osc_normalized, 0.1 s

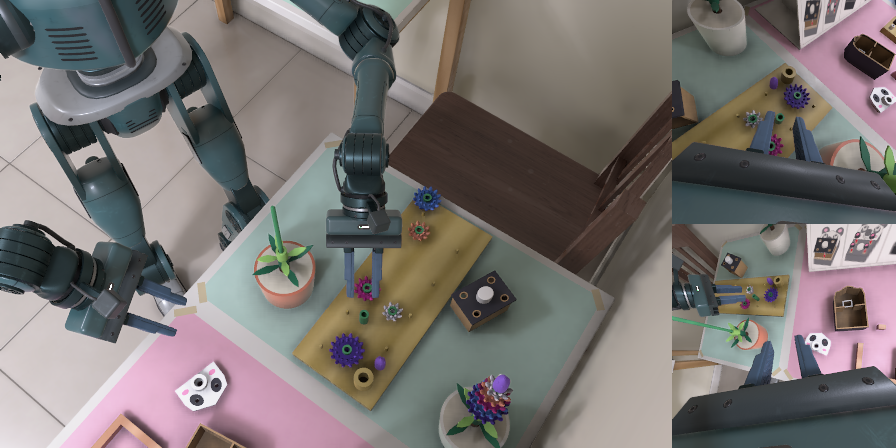R 549 -142 225, 34 50 -79, 63 -75 -21, 30. L 613 122 86, 57 -40 -72, -57 -82 0, 27. Camera 942 -131 1041, -41 26 -88, 56 83 -2

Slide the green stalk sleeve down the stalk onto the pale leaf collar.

[0.000, 0.000, 0.000, 0.000, 0.000, 0.000, 0.45, 0.003, 0.000, -0.001, 0.000, 0.000, 0.000, 0.51]
